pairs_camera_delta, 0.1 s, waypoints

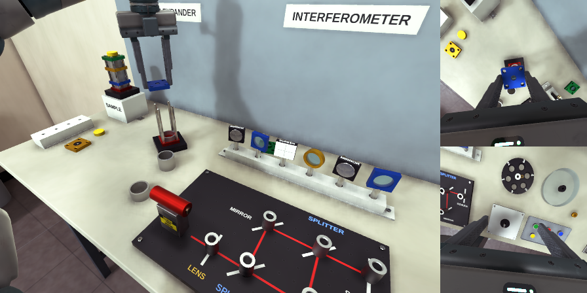R 466 98 132, 0 82 57, 92 22 -32, 128. L -174 -180 591, -2 79 62, 91 -25 35, 56. Base. Head 23 35. Camera 396, 0 -82 -57

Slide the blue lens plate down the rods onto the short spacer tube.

R: position x=+0 y=+0 z=+0 rotation rx=+0.1 ry=+0.0 rz=+0.0 | L: position x=+8 y=+29 z=+6 rotation rx=-0.4 ry=+0.0 rz=-0.5 grip=-8 | base forward=+0 left=+0 turn_left=+0.0 | head pan=-0.4 tilt=-0.1
